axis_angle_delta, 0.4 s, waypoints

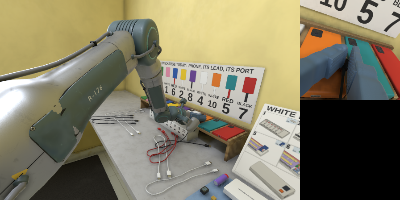R 615 560 129, 96 15 -22, 17 -98 10, 6. Base. Camera 199 -83 426, 19 94 -28, 98 -19 4

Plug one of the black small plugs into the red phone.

position: 0.0 -0.2 0.3; rotation: -0.89 0.45 -0.04 0.4; gripper: 0.5
base: 0.0 0.0 0.0
